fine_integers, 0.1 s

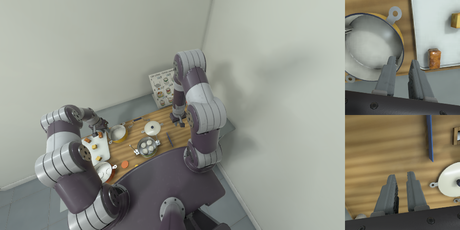R 336 -237 161, 0 0 -100, 4 100 0, 18. L 538 238 101, 0 0 -100, 37 93 0, 24. Base. Camera 5 -31 887, 47 -24 -85, -45 -89 0
33640,-23733,16084,-568,-31370,-49,1840,53846,23781,10133,-5863,-30863,7,2400,0,0,0

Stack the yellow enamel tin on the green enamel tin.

33689,-23698,16076,-565,-31362,-62,1840,53909,23778,9782,-5897,-30862,-26,2400,9,-23,-4
